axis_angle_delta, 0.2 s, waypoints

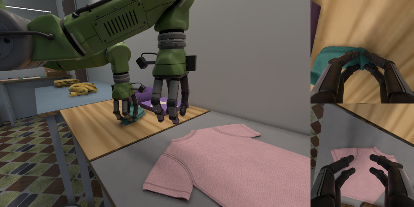R 459 -346 111, 0 0 -100, 86 52 1, 36, tips 18 -26 146, 18 26 147, -18 26 146, -18 -26 146. L 449 -76 19, 9 6 -99, -82 -57 -11, 8, tips 19 11 147, 18 -13 147, -18 -13 147, -18 13 147. Base. Camera 242 -616 241, 51 81 -28, 84 -54 -4

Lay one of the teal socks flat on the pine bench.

right position: 0.0 0.0 0.0; gripper: 3.6; thumb: 0.0 0.0 0.0; index: 0.0 0.0 0.0; middle: 0.0 0.0 0.0; ring: 0.0 0.0 0.0
left position: 0.2 0.2 0.0; rotation: 0.59 -0.81 0.00 0.8; gripper: 0.0; thumb: 0.0 -0.6 0.0; index: 0.0 0.5 0.0; middle: 0.0 0.5 0.0; ring: 0.0 -0.6 0.0
base: 0.0 0.0 0.0
